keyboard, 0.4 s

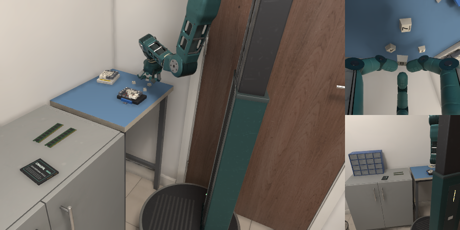R -83 573 1320, -28 79 55, -87 -45 21, 15, tips 0 -18 136, 14 8 136, -12 7 134. Base. Camera 632, 5 52 86, 100 -9 0

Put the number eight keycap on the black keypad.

> a43 r26 w28 k1 e24 j14 x15
